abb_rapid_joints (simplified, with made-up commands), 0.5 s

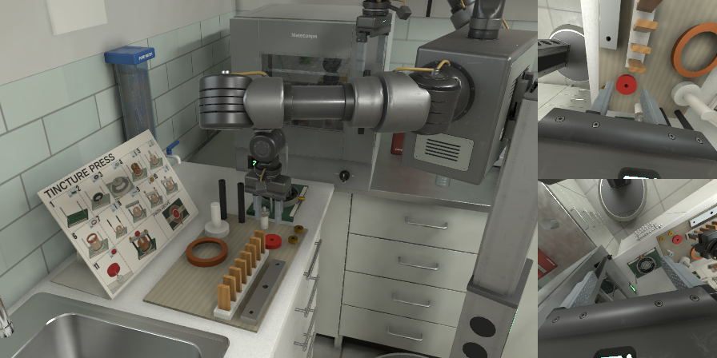R joints 141 8 -88 119 -67 47 -147, 316 -20 1386, 0 0 -100, 0 100 0, 110. L joints 95 46 -117 123 -68 -9 87, 415 304 1029, 0 0 -100, 98 21 0, 46. Torso joints 908. Base. Camera -175 1094 1650, 53 -71 -46, -80 -60 0
T_ROB_R: MoveAbsJ [140.6,7.5,-88.1,119.1,-67.0,46.7,-147.4], v10, fine, tool0;
T_ROB_R: g_MoveTo 110.0;
T_ROB_L: MoveAbsJ [94.8,45.6,-116.6,122.9,-68.3,-9.4,87.1], v10, fine, tool0;
T_ROB_L: g_MoveTo 45.9;
Set_torso [907.7];
Set_base [0.0,0.0,0.0];

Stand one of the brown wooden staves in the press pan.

T_ROB_R: MoveAbsJ [140.6,7.5,-88.2,119.1,-67.0,46.8,-147.4], v10, fine, tool0;
T_ROB_L: MoveAbsJ [94.9,50.8,-116.9,121.3,-68.4,-9.0,84.4], v80, fine, tool0;
